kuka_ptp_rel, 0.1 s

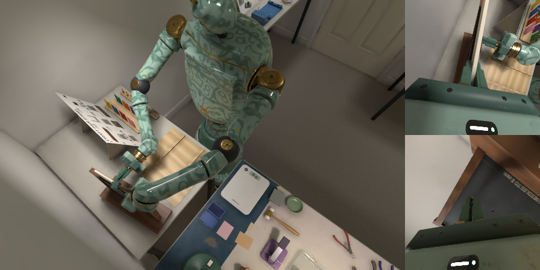R joints 61 11 -97 62 -14 -66 85, 664 -55 126, 99 5 -16, -15 67 -73, 5. L joints 91 14 -84 35 139 -83 141, 669 98 275, 14 -57 -81, -97 -23 -1, 8. Torso joints 376. Base. Camera 668 477 1156, -36 -34 -87, -68 73 0

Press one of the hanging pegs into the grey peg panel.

R: PTP_REL {A1 0.05, A2 -0.20, A3 0.00, A4 -0.41, A5 -0.07, A6 0.25, A7 0.02}
R: GRIP(0.5)
L: GRIP(0.0)
